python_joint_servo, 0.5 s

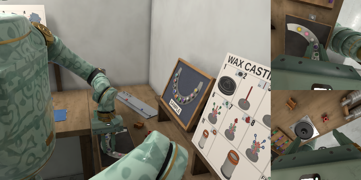R joints 61 59 -58 103 112 -116 81, 455 -342 962, 0 0 -100, -8 -100 0, 110. L joints 47 32 -72 121 84 -109 37, 331 72 870, 4 -17 -98, -97 -23 0, 21. Torso joints 367. Base. Camera 417 -594 1394, 2 92 -39, 100 -1 1
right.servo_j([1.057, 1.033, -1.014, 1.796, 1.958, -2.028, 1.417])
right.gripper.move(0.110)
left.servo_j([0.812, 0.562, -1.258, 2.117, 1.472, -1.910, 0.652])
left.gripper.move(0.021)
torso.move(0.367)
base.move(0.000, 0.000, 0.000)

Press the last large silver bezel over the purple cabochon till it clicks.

right.servo_j([1.058, 1.033, -1.014, 1.796, 1.960, -2.029, 1.418])
left.servo_j([0.820, 0.566, -1.258, 2.124, 1.486, -1.915, 0.658])
left.gripper.move(0.000)
